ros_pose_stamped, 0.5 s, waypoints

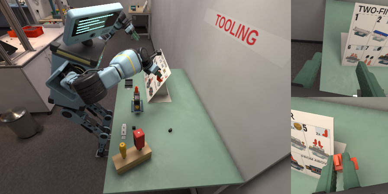R 555 -173 1140, 58 32 -75, 50 -87 2, 11. L 426 350 1187, 65 -10 -76, -15 -99 0, 58. Base. Camera 430 -892 1590, 5 75 -66, 100 -5 1
right_pose: {position: {x: 0.5551, y: -0.1731, z: 1.1397}, orientation: {x: -0.903, y: -0.243, z: -0.345, w: 0.083}}
right_gripper: {position: 0.0110}
left_pose: {position: {x: 0.4263, y: 0.3500, z: 1.1866}, orientation: {x: 0.935, y: -0.068, z: 0.347, w: 0.027}}
left_gripper: {position: 0.0578}
base: {forward: 0.0000, left: 0.0000, turn_left: 0.000}

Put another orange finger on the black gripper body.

right_pose: {position: {x: 0.5477, y: -0.1736, z: 1.1506}, orientation: {x: -0.910, y: -0.216, z: -0.346, w: 0.071}}
right_gripper: {position: 0.0000}
left_pose: {position: {x: 0.4265, y: 0.3499, z: 1.1861}, orientation: {x: 0.935, y: -0.068, z: 0.347, w: 0.027}}
